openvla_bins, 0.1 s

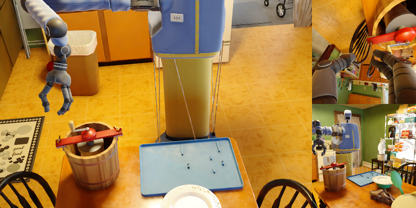R -453 22 1685, -16 98 9, 97 17 -17, 45, tips 0 -34 177, 15 33 178, -15 33 178. Base. Camera 1436, -5 -78 -63

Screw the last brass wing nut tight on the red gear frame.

128 127 129 125 127 129 75 128 128 128 128 128 128 128 128 128 128 128 128
